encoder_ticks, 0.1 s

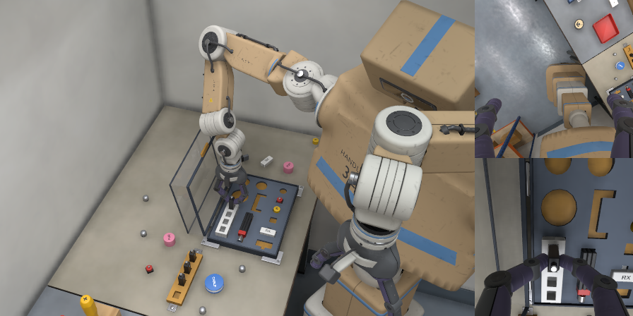R joints 60 90 -116 127 -40 -30 -9, 122 -447 71, 0 0 -100, -52 86 0, 8, tips 0 -13 145, 0 12 146. L joints 160 -8 -147 70 -62 85 -118, 378 143 581, 2 0 -100, 0 -100 0, 126, tips 0 75 146, 0 -74 147. Torso joints 625. Base. Camera 766 337 1275, -46 -53 -71, -75 66 -1
2735,3073,725,3489,1591,1708,1951,8,0,-13,145,0,12,146,3869,1953,375,2844,1346,3013,704,126,0,75,146,0,-74,147,625,0,0,2048

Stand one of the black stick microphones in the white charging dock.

2733,3072,723,3487,1596,1708,1948,0,0,5,137,0,-16,132,3870,1953,375,2844,1346,3013,704,126,0,75,146,0,-74,147,625,0,0,2048
